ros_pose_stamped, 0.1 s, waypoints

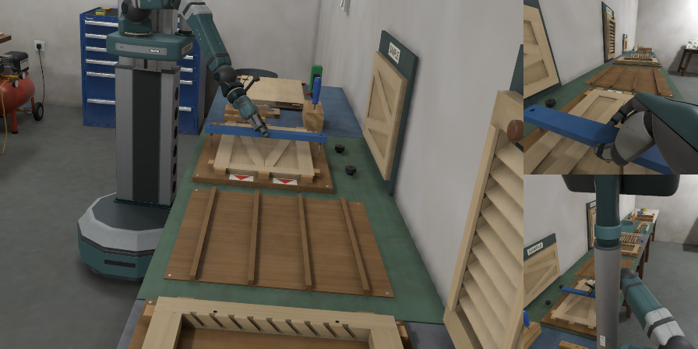R 573 605 68, -6 65 -75, 99 11 1, 18, tips 16 24 124, 16 69 125, 7 44 63. Base. Camera 2384 768 643, -92 -8 -37, -12 99 8
pose: {position: {x: 0.5733, y: 0.6049, z: 0.0685}, orientation: {x: -0.625, y: -0.697, z: -0.237, w: 0.259}}
gripper: {position: 0.0179}
thumb: {thumb_x: 0.0161, thumb_y: 0.0238, thumb_z: 0.1241}
index: {index_x: 0.0158, index_y: 0.0690, index_z: 0.1254}
middle: {middle_x: 0.0068, middle_y: 0.0445, middle_z: 0.0632}
base: {forward: 0.0000, left: 0.0000, turn_left: 0.000}

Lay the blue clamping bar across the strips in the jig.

pose: {position: {x: 0.5732, y: 0.6054, z: 0.0604}, orientation: {x: -0.628, y: -0.694, z: -0.234, w: 0.263}}
gripper: {position: 0.0028}
thumb: {thumb_x: 0.0182, thumb_y: 0.0415, thumb_z: 0.1192}
index: {index_x: 0.0179, index_y: 0.0509, index_z: 0.1204}
middle: {middle_x: 0.0068, middle_y: 0.0445, middle_z: 0.0631}
